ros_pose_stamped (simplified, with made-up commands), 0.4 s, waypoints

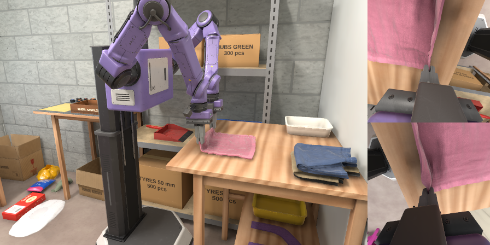R 355 -114 50, 6 0 -100, 100 0 6, 4. L 353 98 50, 6 0 -100, -100 0 -6, 3. Base. Camera 618 -1017 393, -33 90 -28, 94 34 -1
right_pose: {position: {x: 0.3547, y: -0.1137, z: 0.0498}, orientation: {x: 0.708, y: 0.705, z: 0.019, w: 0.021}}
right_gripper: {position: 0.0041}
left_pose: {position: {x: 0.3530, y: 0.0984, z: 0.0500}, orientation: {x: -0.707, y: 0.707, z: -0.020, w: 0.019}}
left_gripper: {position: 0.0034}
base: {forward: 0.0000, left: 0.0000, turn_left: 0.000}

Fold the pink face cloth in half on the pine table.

right_pose: {position: {x: 0.3967, y: -0.1142, z: 0.0874}, orientation: {x: 0.708, y: 0.706, z: -0.013, w: -0.013}}
right_gripper: {position: 0.0012}
left_pose: {position: {x: 0.3935, y: 0.0998, z: 0.0876}, orientation: {x: -0.707, y: 0.707, z: 0.015, w: -0.013}}
left_gripper: {position: 0.0012}
base: {forward: 0.0002, left: 0.0000, turn_left: 0.000}
